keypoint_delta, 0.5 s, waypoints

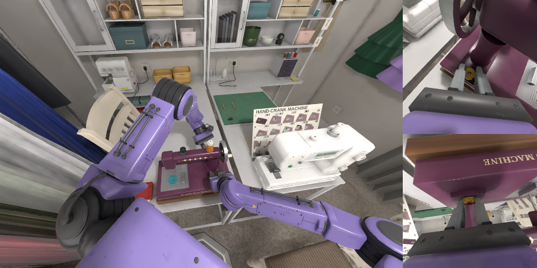R 65 599 294, -20 69 70, -96 -1 -27, 26. L 47 599 411, 40 71 -58, -83 1 -56, 25. Base. Camera 720, 0 74 68, 100 0 0

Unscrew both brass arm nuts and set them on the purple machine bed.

R526498511453499496446500456 L478500481544498518538499560 B500500500
